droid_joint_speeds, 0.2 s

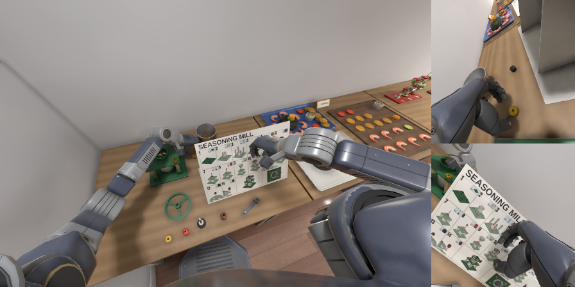R joints 85 87 -95 137 59 -60 45, 363 -221 232, 0 -1 -100, 97 25 0, 32, tips 15 23 124, 24 70 125, 6 70 125, -10 40 66, -21 39 60. L joints 20 46 -58 62 60 -61 -40, 565 31 50, 0 0 -100, -45 89 0, 37, tips 15 -20 124, 24 -72 125, 6 -73 125, -10 -41 65, -21 -40 59. Torso joints 697. Base. Camera 108 -14 691, 61 -10 -79, -17 -99 0

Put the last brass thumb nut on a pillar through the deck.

[0.00, 0.00, 0.00, 0.00, 0.00, 0.00, 0.00, 0.67, 0.000, 0.000, 0.000, 0.000, 0.000, 0.000, 0.000, 0.000, 0.000, 0.000, 0.000, 0.000, 0.000, 0.000, 0.000, -0.06, -0.06, 0.01, -0.17, 0.04, 0.12, -0.18, 0.61, 0.000, 0.000, 0.000, 0.000, 0.000, 0.000, 0.000, 0.000, 0.000, 0.000, 0.000, 0.000, 0.000, 0.000, 0.000, 0.000, 0.000, 0.000, 0.00]
